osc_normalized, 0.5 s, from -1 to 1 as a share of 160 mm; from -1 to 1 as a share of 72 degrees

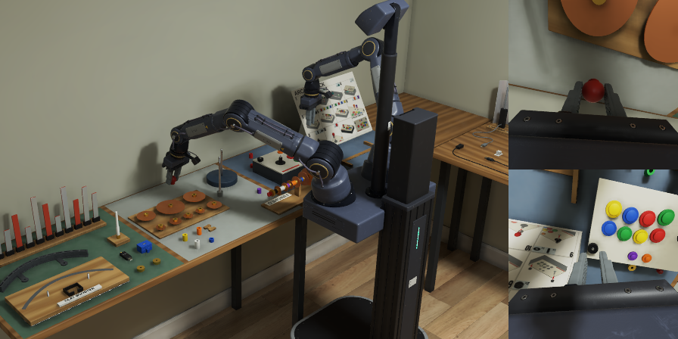R 538 -239 173, 0 0 -100, -26 97 0, 19. L 668 422 66, 28 5 -96, -20 98 0, 33. Base. Camera -1454 1953 1372, 66 -61 -44, -68 -73 0

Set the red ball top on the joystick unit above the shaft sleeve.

[-0.002, -0.002, 0.001, 0.000, 0.000, 0.000, 0.65, -0.273, -0.637, 0.219, -0.002, 0.000, -0.138, 0.45, 0.000, 0.000, 0.000]
